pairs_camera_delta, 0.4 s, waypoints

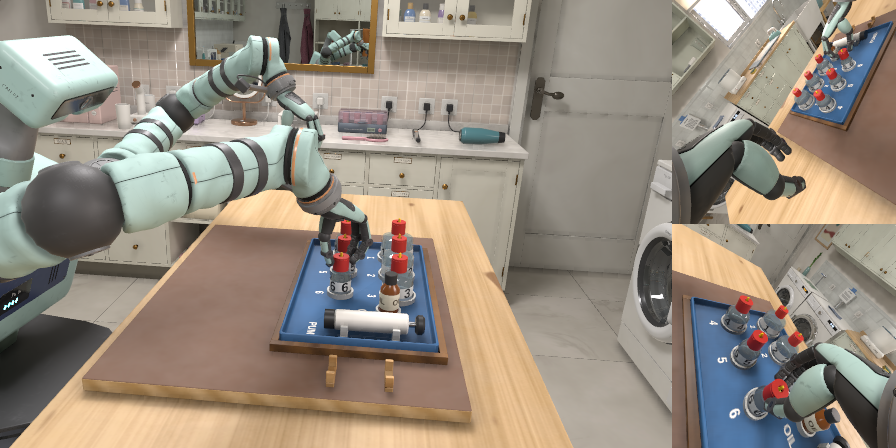R 8 51 868, -7 91 42, 87 -15 47, 23, tips 12 20 104, 18 56 105, 3 56 105. L -74 -154 1152, -4 94 33, -91 -17 37, 31, tips 12 -17 104, 18 -61 105, 3 -62 105. Base. Camera 425, 4 -94 -33

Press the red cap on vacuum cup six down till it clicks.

R: position x=-3 y=-16 z=-8 grip=+9 thumb thumb_x=+0 thumb_y=-3 thumb_z=+0 index index_x=+0 index_y=+5 index_z=+0 middle middle_x=+0 middle_y=+5 middle_z=+0 | L: position x=+0 y=+0 z=+0 grip=+1 thumb thumb_x=+0 thumb_y=+0 thumb_z=+0 index index_x=+0 index_y=+0 index_z=+0 middle middle_x=+0 middle_y=+0 middle_z=+0 | base forward=+0 left=+0 turn_left=+0.0
